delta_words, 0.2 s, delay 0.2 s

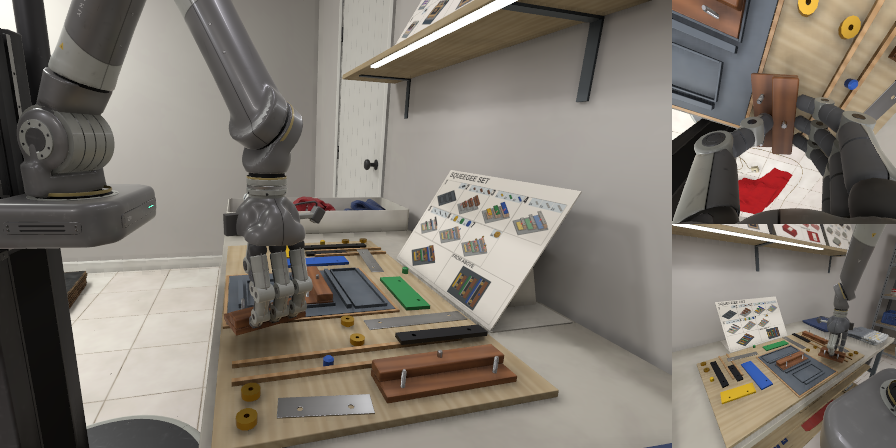R -99 261 535, 1 100 0, 55 0 -83, 27, tips 0 -27 175, 30 24 178, 0 24 178, -30 24 178. Base. Camera 341, 1 23 97, 100 -4 0

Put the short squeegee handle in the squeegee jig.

R left 13 up 1 away 79 ccw 32 close 15t500514495i500493498m500493498r500493498 B500500500
